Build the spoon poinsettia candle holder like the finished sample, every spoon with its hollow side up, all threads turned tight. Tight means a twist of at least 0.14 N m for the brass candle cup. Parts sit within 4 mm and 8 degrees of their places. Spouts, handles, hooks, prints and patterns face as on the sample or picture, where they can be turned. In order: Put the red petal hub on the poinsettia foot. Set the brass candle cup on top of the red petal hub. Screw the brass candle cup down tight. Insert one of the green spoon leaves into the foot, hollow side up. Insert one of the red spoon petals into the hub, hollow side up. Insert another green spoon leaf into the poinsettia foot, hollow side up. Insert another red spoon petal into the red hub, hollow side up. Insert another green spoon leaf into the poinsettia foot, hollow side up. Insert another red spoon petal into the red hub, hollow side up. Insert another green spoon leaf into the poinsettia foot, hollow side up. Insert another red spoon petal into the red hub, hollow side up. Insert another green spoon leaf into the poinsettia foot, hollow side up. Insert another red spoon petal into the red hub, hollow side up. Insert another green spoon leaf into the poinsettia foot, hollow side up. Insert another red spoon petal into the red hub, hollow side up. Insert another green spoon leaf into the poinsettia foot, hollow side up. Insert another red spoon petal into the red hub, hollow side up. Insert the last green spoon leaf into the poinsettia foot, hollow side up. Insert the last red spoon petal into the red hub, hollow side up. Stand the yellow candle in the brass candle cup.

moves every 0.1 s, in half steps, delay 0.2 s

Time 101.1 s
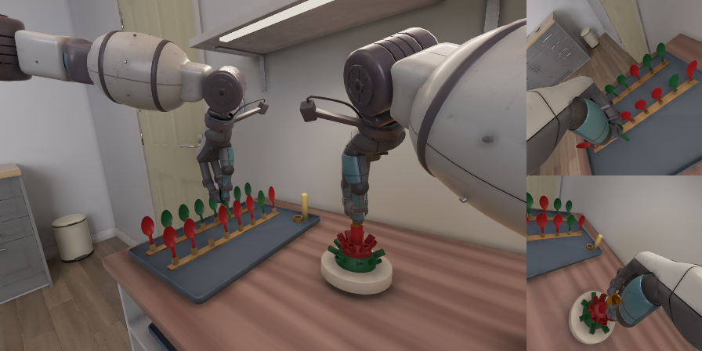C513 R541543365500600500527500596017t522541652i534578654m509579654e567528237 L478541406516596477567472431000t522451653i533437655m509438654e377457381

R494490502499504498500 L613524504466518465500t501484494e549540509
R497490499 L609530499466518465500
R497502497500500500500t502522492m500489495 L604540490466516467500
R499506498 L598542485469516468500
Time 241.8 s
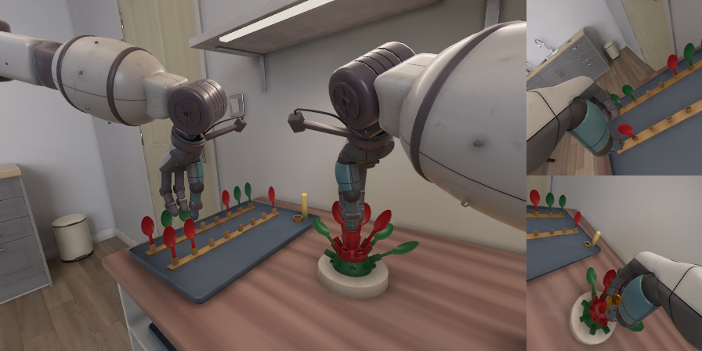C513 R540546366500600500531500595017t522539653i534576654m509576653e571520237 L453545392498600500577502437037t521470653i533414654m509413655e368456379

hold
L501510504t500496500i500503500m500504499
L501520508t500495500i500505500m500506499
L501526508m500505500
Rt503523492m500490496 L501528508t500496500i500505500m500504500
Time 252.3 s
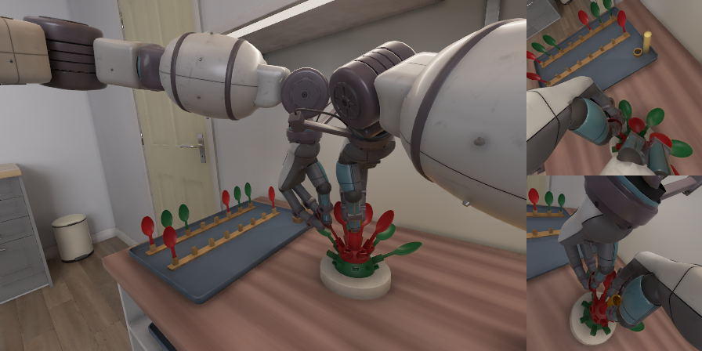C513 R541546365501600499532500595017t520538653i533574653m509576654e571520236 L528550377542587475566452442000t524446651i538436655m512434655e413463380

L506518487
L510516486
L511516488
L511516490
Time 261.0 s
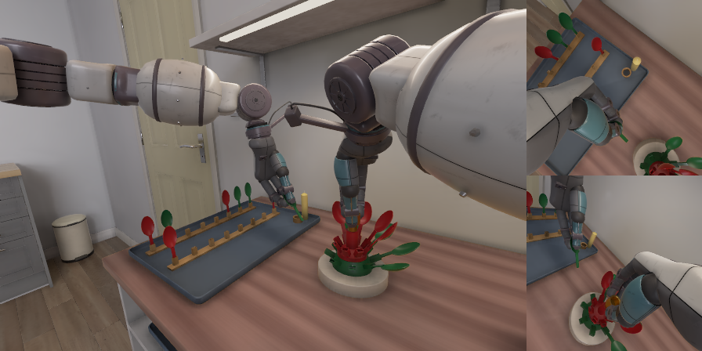C513 R540544366500600500536500593018t521538653i533576655m509578655e572518237 L516550402542566437527425439000t523450652i533436655m510439653e393472383

Rt502515496i499494498m499493497e501506496 L524526476493502492500
Rt502517495i499492498m499492497 L510516486
Rt502520494i499491497m500491497
Lt498471487i496518492m498509496
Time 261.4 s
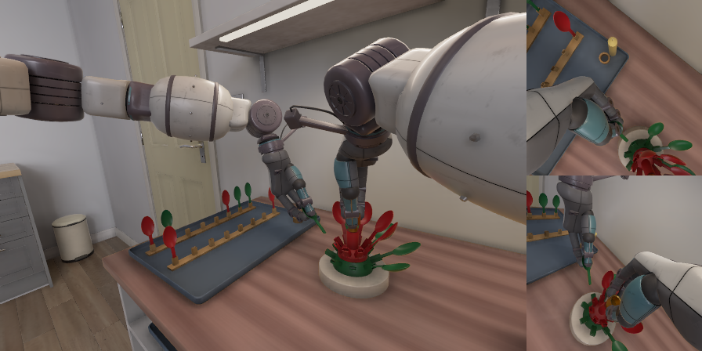C513 R540545366500600501536499593017t521538653i534575654m509578654e572518237 L523555397544559432520420443000t523450652i533436655m510439653e396477384

Ri498491497
hold
Lt498471486i493513494m498512493
L506504498501502502500
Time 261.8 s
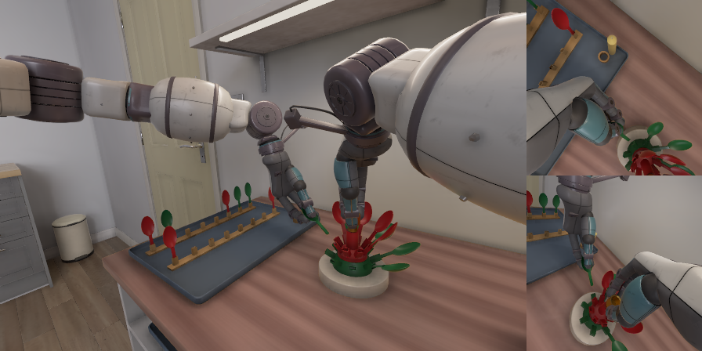C513 R540545366500600500536500593017t521539653i534575654m509577654e572518237 L523555397544559432520420443000t523450652i537439654m510438654e396478384

L512510492499504504500
L519514486496504506500i495516493m497511494
Rt503519495i499492498 L517516482496504506500
L513516483t498471487i497518492
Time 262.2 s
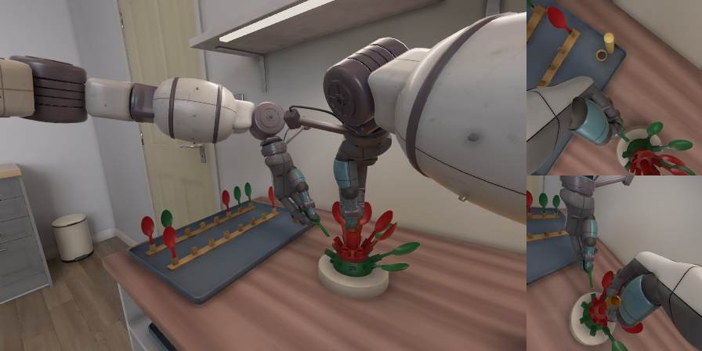C513 R540545366500600500536500593017t521539653i534575654m509577654e572518237 L524556395542559431520420443000t522450652i533437655m511438654e398478383

L512512479
Rt502517495m499492497 L510510480
Rt502515496i498494498m499493498 L512512479i492510495m497513493e510496499
Rt502514496m500494498 L514514477
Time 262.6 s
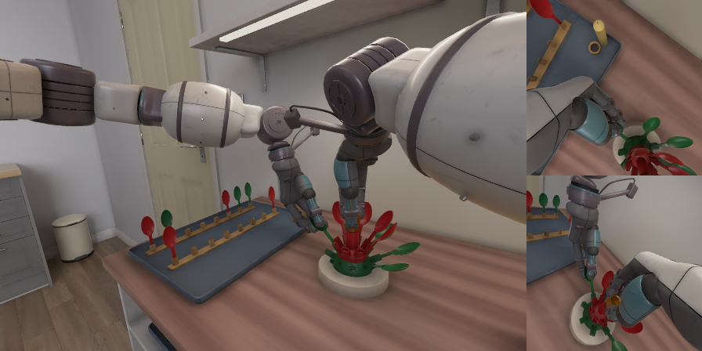C513 R540545366500600500536500593017t521538653i534574654m509577654e572518237 L527559391540559430521420444000t522450652i538440654m510437654e403480383

Rt502513496i499495498 L515514474
Rt502512497m500495498 L510514478t501474488i495516493m501514492
Rt503514496i499497499 Li496518492
R497508503t503519495i499496499m500495498 L506508487
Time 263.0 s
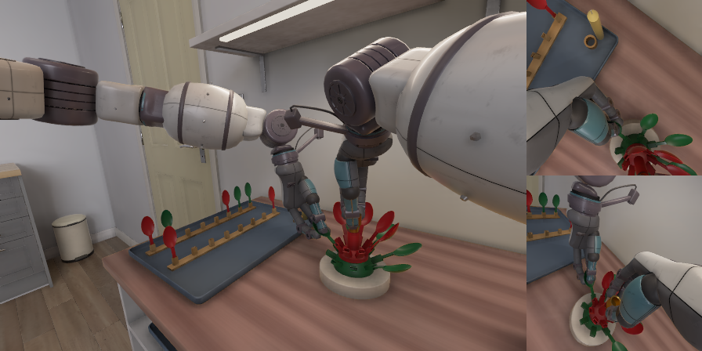C513 R541545365500600500536500593018t520536653i534573654m509576654e572518237 L529561388540559430521420444000t519448651i533436655m504437654e404479383

Rt504520495m500494498 Lm504514492
Rt504521494i499495499
Rt504519495 L506502494501502502500t500487495i495508497m502509496
L506496500504506505500t499500500i499500500m495502499
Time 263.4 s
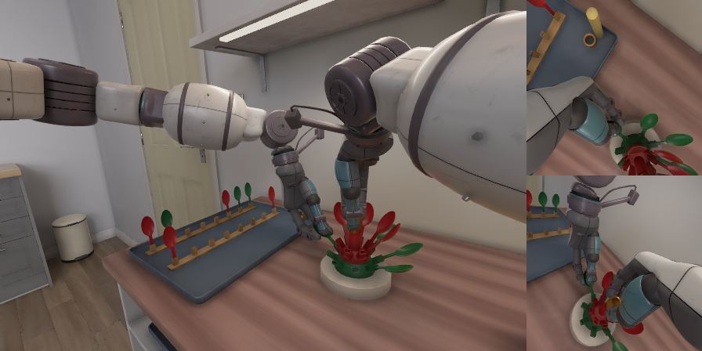C513 R541545365500600500536500593017t520537653i533573654m509576654e572518237 L529561388540559430521420444000t520448651i537439654m507436654e404480383

Rt504518495i500496498 L505492503504506507500t499500500i499500500m495501499
Rt504517495m500495498 Lt499500499i500500499
Rt504516496i499497499 Lt500500499i500499499m499500499
Rt503517496i499496499 Lt500501500i500498500m499499500
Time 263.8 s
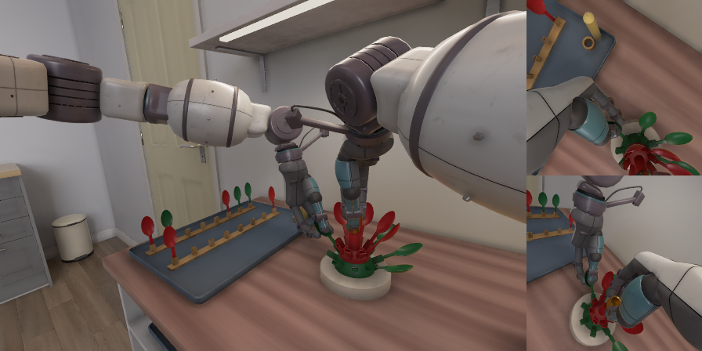C513 R541545365500600500536500593017t521537653i534573654m509577654e572518237 L530560388536562430522422442000t519450652i537437655m503436654e406478383

Rt503519494i499494498m500493497 Lt501506501i500492500m500493500
Lt502513502i498487500m502487501
Rt503518495 L498496507t502515501i499485500m503486500
Rt503518495 L493486517t501513501i498487501m504487501
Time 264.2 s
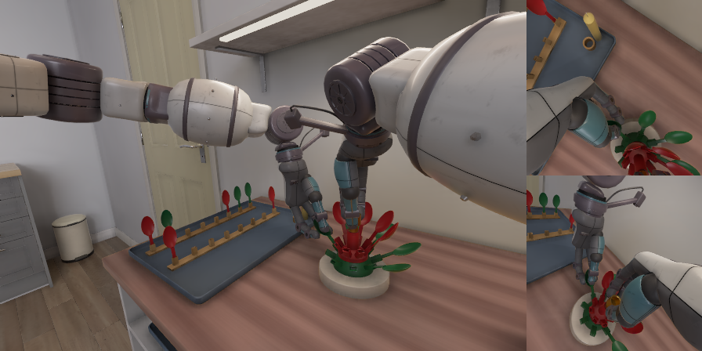C513 R540545366500600500536500593017t521538653i534574654m509577654e572518237 L529560388536562430522422442001t520453652i537432654m503431654e407478383

Rt503520494i498492498m500491497 L488478527t500511500i498489500m504489500
L486476530t500506500m503493500
L484474530503498503500i499497500m502497500
Rt503519494m499492497 L482470535509494508500
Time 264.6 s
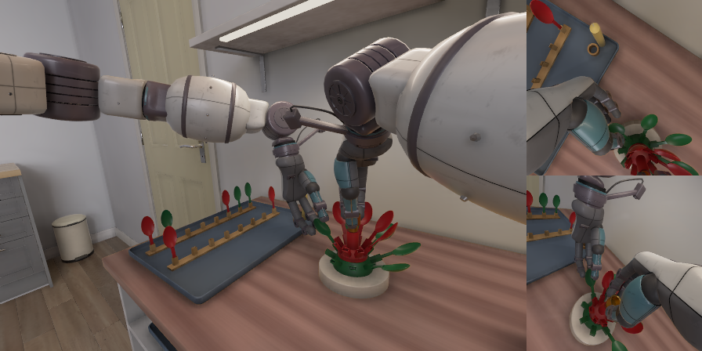C513 R540545366500600500536500593017t521539653i534575654m509578654e572518237 L527557392536562430522422442034t521470653i534415654m508415655e405477383

L477462547517490513500e499456498
Rt503518495i498493498 L470454564523486520500e507444496
L464446583531482524500e513438494
L457446596536478528500e518438490
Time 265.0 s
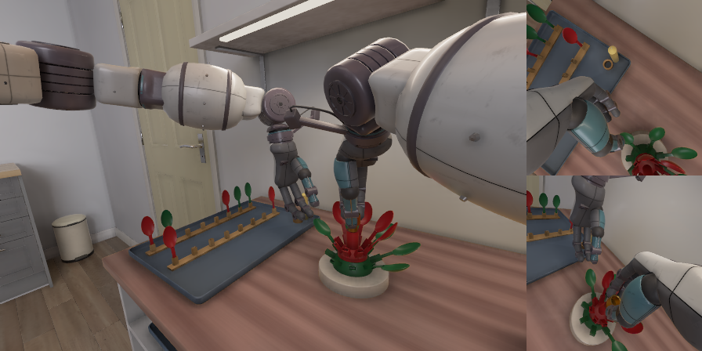C513 R540545366500600500536500593017t521539653i534575655m509578654e572518237 L523550401535570438531429437037t521471653i534413655m509413655e404472383

L456450604539476531500e532442488
Rt503517495 L455456609540474533500e544452486
Rt503516495m500493497 L456470611538476534500e551464483
L456482613538476534500
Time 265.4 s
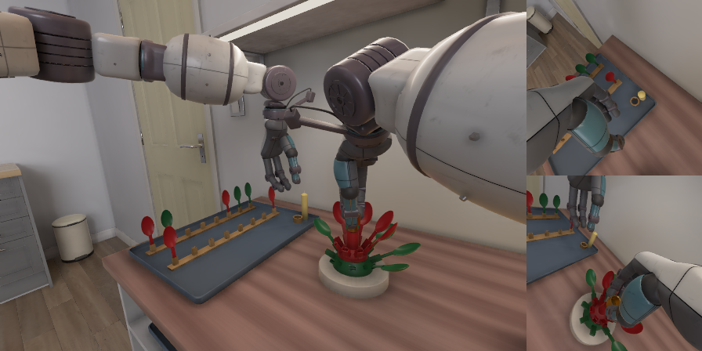C513 R540545366500600500535500593017t521539653i533575655m508578654e572518237 L512538426525591468558459429037t521471653i534413655m509413655e409457380

L463500602537478530500
L471530579534480527500
Rt502518494i499492497m500492497 L482546550526486521500
Rt502519494 L495548523516492512500
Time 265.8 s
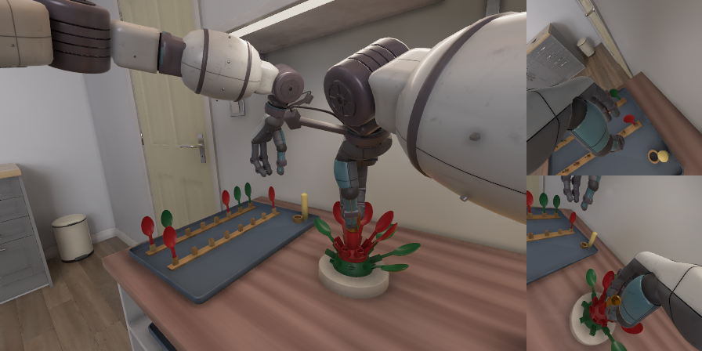C513 R540545366500600500535500593017t522539653i533575655m509578654e572518237 L503537446509599491573487433037t521471653i534413655m509413655e418455378

Ri499492497 L500536506508496506500e520512496
Rt503521493i498491497m500491497
Rt503522493i498490497m500490497
Rt503523493
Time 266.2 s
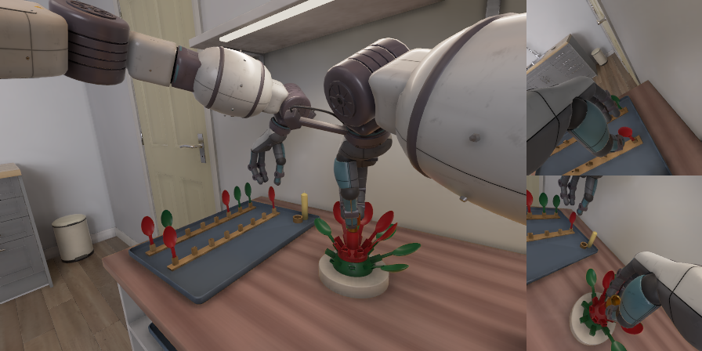C513 R540545366500600500536500593017t522539653i534575654m509578654e572519237 L501546451501600501577500436037t521471653i534413655m509413655e427460376

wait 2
Rt502521494i498490497 L501502502
Rt502519494i498491497m499491497 L501504502
Rt502518494
Rt502517495i499492498m500492497
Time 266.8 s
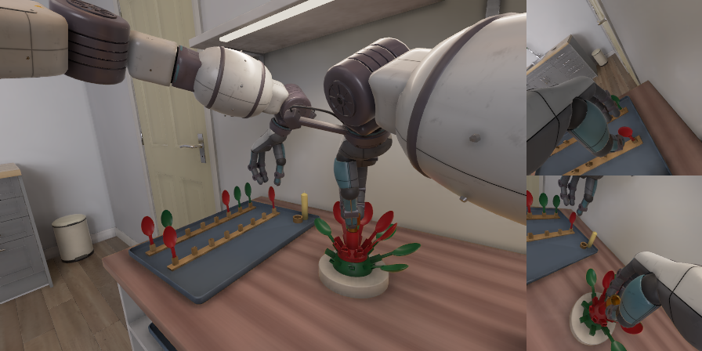C513 R540545366500600500536500593017t522539653i534575654m509578654e572518237 L501545451501600502577500436037t521471653i534413655m509413655e427460376

hold
hold
Rt501516495m500493497 L503514503t500496500i500503500m500504500
Rt501515496i498493498 L506528506t500495500i500505500m500505500e507530502
Rm499493498 L506538506499500503500t500495500i500505500m500505500e511544503
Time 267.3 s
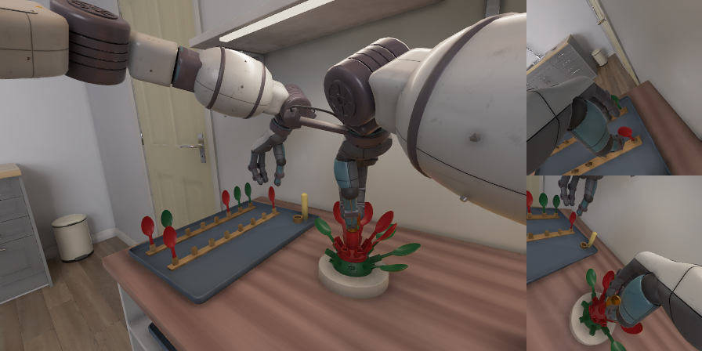C513 R540545366500600500536500593017t522539653i534575655m509578654e572518237 L501546452501600502577500436037t521471653i534414655m509413655e427460376

Rt501514496 L504538507t500496500i500505500m500505500
L503538503498502501500t500496500i500505500m500505500
Ri499494498m500494498 L503530501i500505500m500505500
L501518502t500496500i500505500m500505500
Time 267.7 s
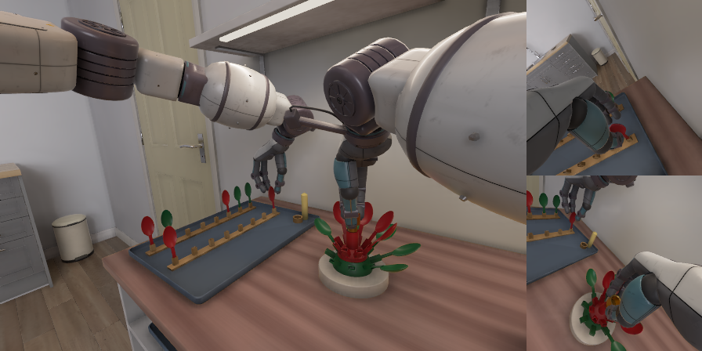C513 R540545366500600500536500593017t522539653i534575655m508577654e572518237 L502554453500600500577500436025t521465653i534420655m509420655e429467377

Lt500496500i500505500m500505500
Lt500496500i500505500m500506500
Lt500496500i500505500m500506500
Lt500496500i500506500m500506500
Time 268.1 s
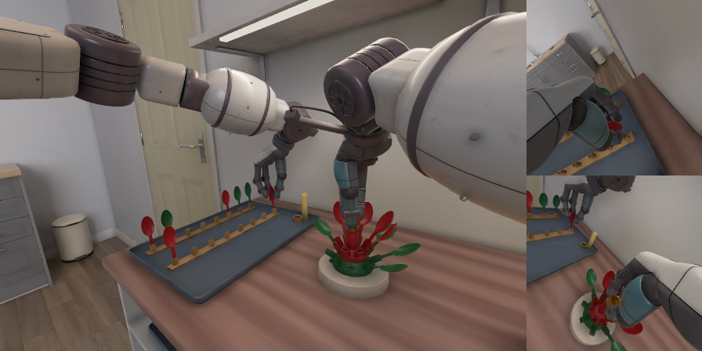C513 R540545366500600500536500593017t522539653i534575655m509578654e572518237 L502557453500600500577500436012t522460653i534427655m509427655e430470377

Lt500496500i500506500m500506500
Lt500496500i500505500
Lt500496500
Lt500496500
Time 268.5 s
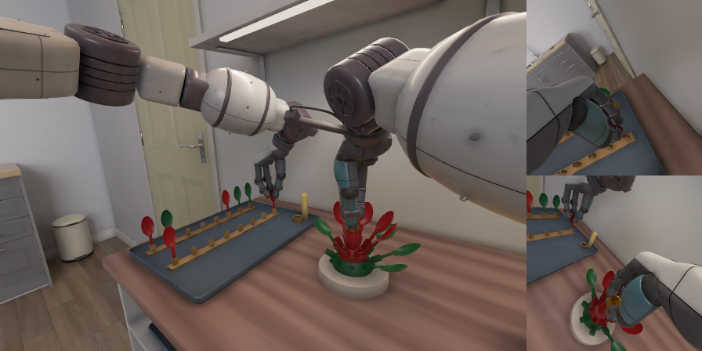C513 R540545366500600500536500593017t522539653i534575655m509578654e572518237 L502557453500600500577500436000t522455653i534434655m509435655e429470377

Lt500495500
Lt500499499i500502499m500501499
Lt500491497i498506498m500506497
Lt502482493i497510496m499510495
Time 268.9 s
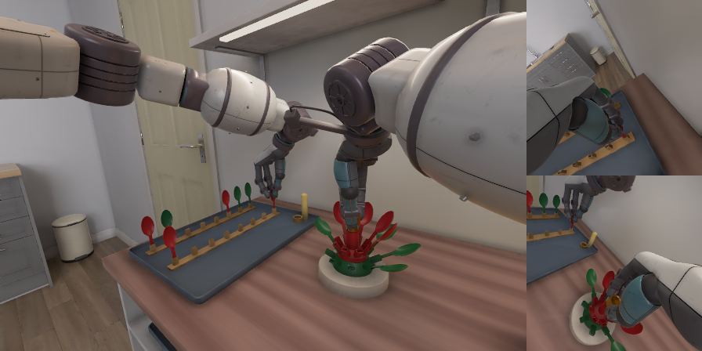C513 R540545366500600500536500593017t522539653i534575655m509578654e572518237 L502557453500600500577500436000t522452654i534435655m509435655e429470377

Lt503476490i497512495m498512493
L502498499m498511494
L502484499i497512495m499511494
L502466499
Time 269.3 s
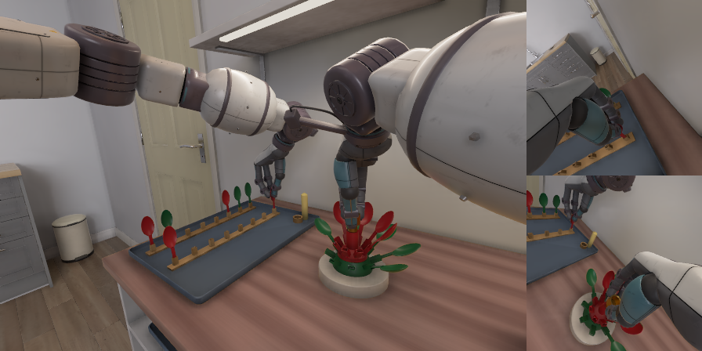C513 R540545366500600500536500593017t522539653i534575655m509578654e572518237 L502557453500600500577500436000t522450652i534437654m508437654e429470377

L501452497497500499500
L501446489494500496500e484468503
L504440467493500492500e466456505
Re501502502 L508438439491500486500e452452507
